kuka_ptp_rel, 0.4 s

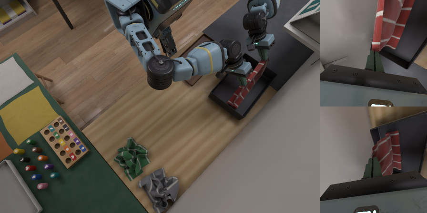R joints 125 25 -101 104 -123 68 -3, 600 -50 214, 65 13 -75, -76 3 -65, 2. L joints 115 32 -89 110 50 -90 -12, 585 135 213, 64 12 -76, -76 3 -65, 2. Torso joints 425. Base. Camera 607 -602 1004, -23 23 -94, 70 71 0

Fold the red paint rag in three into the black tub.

R: PTP_REL {A1 3.94, A2 -0.13, A3 0.85, A4 -1.27, A5 0.71, A6 -0.27, A7 -0.74}
R: GRIP(3.6)
L: PTP_REL {A1 3.74, A2 -0.43, A3 1.47, A4 -1.47, A5 0.25, A6 -0.55, A7 -2.41}
L: GRIP(0.0)
